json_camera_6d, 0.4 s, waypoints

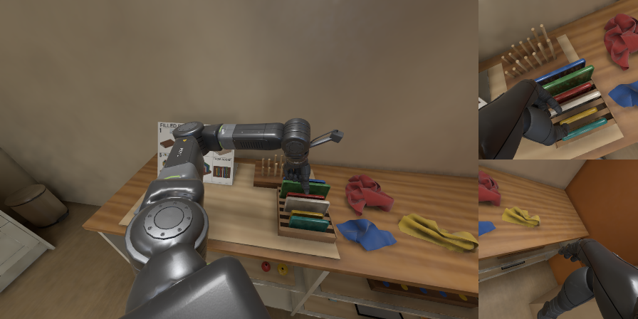R 534 233 174, 2 81 59, 86 -31 40, 96, tips 15 -12 123, 21 106 124, 4 106 125, -13 107 122, -28 104 102. L 222 96 541, 26 94 22, -14 26 -96, 11, tips 15 -28 125, 15 -64 126, 7 -44 74, -10 -40 66, -21 -39 60. Base. Head 60 36. Camera 612, -2 -80 -59
{"right": {"position": [0.534, 0.233, 0.174], "rotation": [-0.505, -0.505, 0.700, 0.863, -0.310, 0.399], "gripper": 0.096, "thumb": [0.015, -0.012, 0.123], "index": [0.021, 0.106, 0.124], "middle": [0.004, 0.106, 0.125], "ring": [-0.013, 0.107, 0.122], "little": [-0.028, 0.104, 0.102]}, "left": {"position": [0.222, 0.096, 0.541], "rotation": [0.955, -0.224, -0.195, -0.135, 0.257, -0.957], "gripper": 0.011, "thumb": [0.015, -0.028, 0.125], "index": [0.015, -0.064, 0.126], "middle": [0.007, -0.044, 0.074], "ring": [-0.010, -0.040, 0.066], "little": [-0.021, -0.039, 0.060]}, "base": [0.000, 0.000, 0.000], "head": [1.041, 0.625]}

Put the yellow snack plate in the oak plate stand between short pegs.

{"right": {"position": [0.535, 0.234, 0.174], "rotation": [-0.506, -0.506, 0.699, 0.863, -0.310, 0.400], "gripper": 0.096, "thumb": [0.015, -0.012, 0.123], "index": [0.021, 0.106, 0.124], "middle": [0.004, 0.106, 0.125], "ring": [-0.013, 0.107, 0.122], "little": [-0.028, 0.104, 0.102]}, "left": {"position": [0.254, 0.137, 0.520], "rotation": [0.984, 0.115, -0.135, -0.170, 0.392, -0.904], "gripper": 0.010, "thumb": [0.015, -0.028, 0.125], "index": [0.015, -0.064, 0.126], "middle": [0.007, -0.044, 0.074], "ring": [-0.010, -0.040, 0.066], "little": [-0.022, -0.039, 0.059]}, "base": [0.000, 0.000, 0.000], "head": [1.041, 0.625]}
